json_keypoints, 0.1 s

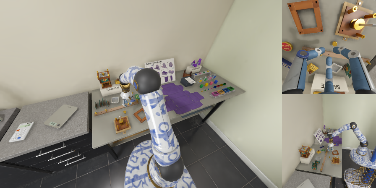R 540 99 143, -1 2 -100, 20 98 1, 25, tips 0 -20 146, 18 10 146, -18 11 146. Base. Camera 19 129 759, 68 -19 -70, -27 -96 0
{"arm": {"points": [541.6, 97.2, 262.5, 535.4, 77.0, 142.2, 544.7, 121.4, 142.8], "thumb": [0.0, -20.5, 146.0], "index": [18.0, 10.3, 146.3], "middle": [-18.0, 10.7, 146.4]}, "base": [0.0, 0.0, 0.000]}

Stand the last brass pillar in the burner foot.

{"arm": {"points": [585.7, 57.5, 249.3, 580.5, 36.3, 129.1, 589.2, 80.7, 129.4], "thumb": [0.0, -20.6, 146.0], "index": [17.5, 10.7, 146.3], "middle": [-18.0, 10.8, 146.3]}}
